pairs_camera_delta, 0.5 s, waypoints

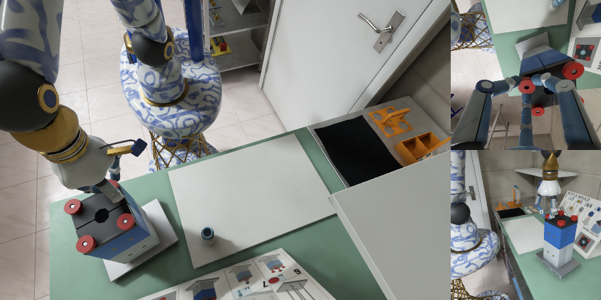R -229 70 474, -2 50 86, -29 82 -49, 21, tips 0 -18 145, 17 9 145, -15 11 146. Base. Camera 1535, 3 -50 -87

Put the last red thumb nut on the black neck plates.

position x=+1 y=+2 z=+1 rotation rx=-1.3 ry=+34.4 rz=+59.4 grip=-3 thumb thumb_x=-1 thumb_y=+26 thumb_z=-16 index index_x=-36 index_y=-14 index_z=-26 middle middle_x=+36 middle_y=-22 middle_z=-33 | base forward=+0 left=+0 turn_left=+0.0
